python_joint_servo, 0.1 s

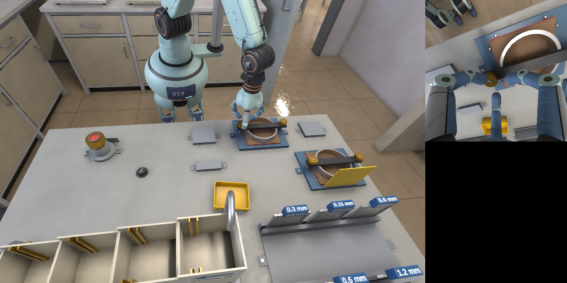R joints -24 25 109 -5 39 -6, 410 195 902, 0 0 -100, 83 56 0, 36, tips 0 -26 133, 23 13 132, -22 13 133. Torso joints 263. Base. Camera 929 -84 1457, -62 18 -76, 24 97 4
arm.servo_j([-0.427, 0.440, 1.896, -0.093, 0.673, -0.099])
arm.gripper.move(0.036)
arm.move_thumb(0.000, -0.026, 0.133)
arm.move_index(0.023, 0.013, 0.132)
arm.move_middle(-0.022, 0.013, 0.133)
torso.move(0.263)
base.move(0.000, 0.000, 0.000)

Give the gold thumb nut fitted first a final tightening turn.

arm.servo_j([-0.404, 0.454, 1.919, -0.091, 0.635, -0.197])
arm.move_index(0.022, 0.013, 0.132)
arm.move_middle(-0.022, 0.014, 0.133)
